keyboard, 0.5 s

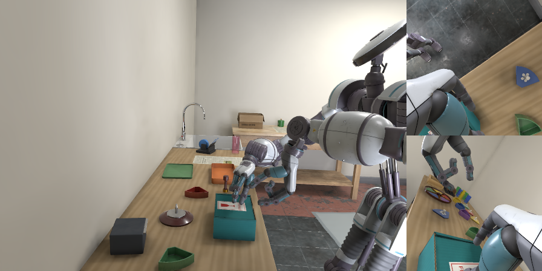R 152 473 1080, -24 91 -35, -50 -42 -76, 31, tips 21 23 153, 22 94 155, 8 54 93. L 194 374 910, -86 51 8, -51 -86 5, 26, tips 21 -26 153, 22 -91 155, 9 -54 93. Base. Camera 598, 1 20 98, 100 -3 0

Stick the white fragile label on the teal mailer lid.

R> d12 r51 w56 z7 thumb -1 -4 0 index -1 6 0 L> a1 f1 s1 z8 thumb 0 2 0 index 0 -2 0
